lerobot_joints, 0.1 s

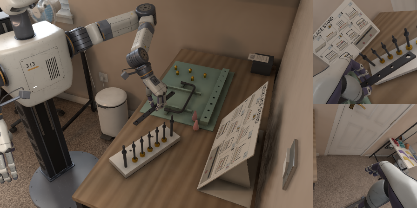R joints 92 71 -69 134 -111 103 -100, 443 -298 241, 0 -1 -100, 91 -41 0, 96, tips 15 -12 123, 21 106 124, 4 106 125, -13 107 122, -28 104 102. L joints 118 71 -122 130 57 -65 72, 486 285 132, 0 0 -100, -100 -9 0, 13, tips 15 -32 124, 24 -60 126, 7 -60 125, -10 -42 56, -22 -41 51. Torso joints 632. Base. Camera 1135 -402 897, -54 57 -62, 73 68 -1
{"right_j1.pos": 91.7, "right_j2.pos": 70.8, "right_j3.pos": -68.7, "right_j4.pos": 134.2, "right_j5.pos": -111.4, "right_j6.pos": 103.0, "right_j7.pos": -99.7, "right_grip.pos": 100, "right_thumb_x.pos": 14.9, "right_thumb_y.pos": -12.0, "right_thumb_z.pos": 123.1, "right_index_x.pos": 21.1, "right_index_y.pos": 105.6, "right_index_z.pos": 124.2, "right_middle_x.pos": 4.0, "right_middle_y.pos": 106.3, "right_middle_z.pos": 125.3, "right_ring_x.pos": -12.5, "right_ring_y.pos": 106.7, "right_ring_z.pos": 121.6, "right_little_x.pos": -28.1, "right_little_y.pos": 104.4, "right_little_z.pos": 102.2, "left_j1.pos": 117.9, "left_j2.pos": 70.8, "left_j3.pos": -122.5, "left_j4.pos": 129.7, "left_j5.pos": 57.4, "left_j6.pos": -64.9, "left_j7.pos": 72.4, "left_grip.pos": 14, "left_thumb_x.pos": 15.4, "left_thumb_y.pos": -31.7, "left_thumb_z.pos": 124.1, "left_index_x.pos": 24.0, "left_index_y.pos": -60.0, "left_index_z.pos": 125.5, "left_middle_x.pos": 6.9, "left_middle_y.pos": -60.0, "left_middle_z.pos": 125.5, "left_ring_x.pos": -9.9, "left_ring_y.pos": -42.4, "left_ring_z.pos": 56.3, "left_little_x.pos": -21.7, "left_little_y.pos": -41.5, "left_little_z.pos": 51.1, "t1.pos": 631.9, "forward.pos": 0.0, "left.pos": 0.0, "turn_left.pos": 0.0}

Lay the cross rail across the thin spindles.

{"right_j1.pos": 91.4, "right_j2.pos": 71.0, "right_j3.pos": -68.9, "right_j4.pos": 134.4, "right_j5.pos": -111.7, "right_j6.pos": 102.5, "right_j7.pos": -99.5, "right_grip.pos": 100, "right_thumb_x.pos": 14.9, "right_thumb_y.pos": -12.0, "right_thumb_z.pos": 123.1, "right_index_x.pos": 21.1, "right_index_y.pos": 105.6, "right_index_z.pos": 124.3, "right_middle_x.pos": 3.9, "right_middle_y.pos": 106.3, "right_middle_z.pos": 125.3, "right_ring_x.pos": -12.6, "right_ring_y.pos": 106.7, "right_ring_z.pos": 121.6, "right_little_x.pos": -28.1, "right_little_y.pos": 104.3, "right_little_z.pos": 102.2, "left_j1.pos": 115.8, "left_j2.pos": 60.2, "left_j3.pos": -118.3, "left_j4.pos": 124.2, "left_j5.pos": 61.4, "left_j6.pos": -63.9, "left_j7.pos": 73.3, "left_grip.pos": 0, "left_thumb_x.pos": 16.2, "left_thumb_y.pos": -45.6, "left_thumb_z.pos": 119.8, "left_index_x.pos": 22.8, "left_index_y.pos": -53.1, "left_index_z.pos": 123.4, "left_middle_x.pos": 6.3, "left_middle_y.pos": -53.6, "left_middle_z.pos": 122.9, "left_ring_x.pos": -10.0, "left_ring_y.pos": -42.6, "left_ring_z.pos": 56.1, "left_little_x.pos": -21.3, "left_little_y.pos": -41.5, "left_little_z.pos": 51.1, "t1.pos": 635.0, "forward.pos": 0.0, "left.pos": -0.1, "turn_left.pos": 0.0}
